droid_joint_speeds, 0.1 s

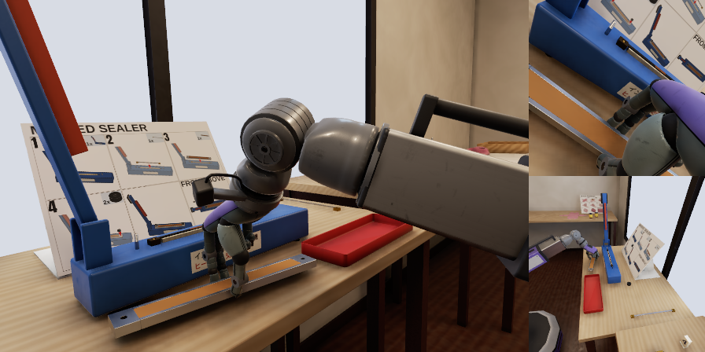R joints -29 108 111 -21 -78 34, 652 278 29, 0 0 -100, 99 -11 0, 31, tips 15 23 122, 24 69 123, 7 69 123, -8 29 64, -17 31 57. Torso joints 346. Base. Camera 275 528 236, 75 -65 -13, -66 -75 -4

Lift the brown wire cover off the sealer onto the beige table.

[0.00, -0.06, -0.011, -0.01, 0.05, 0.02, 0.81, 0.000, -0.061, 0.011, 0.000, 0.030, 0.000, -0.001, 0.040, 0.011, 0.000, 0.000, 0.000, 0.000, 0.000, 0.000, 0.000, 0.000, 0.000, 0.00]
